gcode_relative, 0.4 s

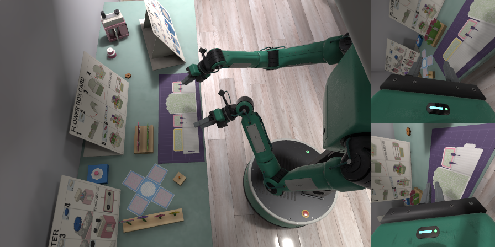R 738 -130 933, 63 18 -75, -61 -48 -63, 10. L 618 98 960, 80 35 -49, -34 -40 -85, 56. Base. Camera 535 608 1989, 13 -44 -89, -97 -23 -2

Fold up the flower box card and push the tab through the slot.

T1 G91 G1 X46.0 Y46.4 Z-35.4 A5.2 B7.3 C-10.4 S0.0
T2 G91 G1 X18.1 Y-51.2 Z-24.9 A15.5 B-2.7 C0.9 S50.0
